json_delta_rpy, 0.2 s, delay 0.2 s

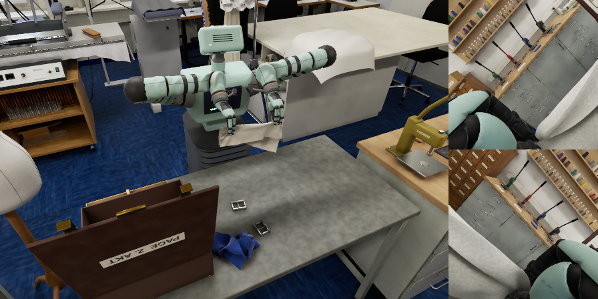R 432 -80 336, 26 -1 -97, 97 1 26, 0, tips 13 29 105, 18 41 105, 4 39 106. L 435 109 338, 26 0 -97, -97 -1 -26, 0, tips 13 -30 105, 18 -40 105, 3 -41 106. Base. Camera 1270 -399 935, -75 26 -61, 34 94 -2

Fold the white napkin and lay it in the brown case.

{"right": {"grip": 0.01}, "base": {"forward": -4.0, "left": 41.1, "turn_left": 0.4}}
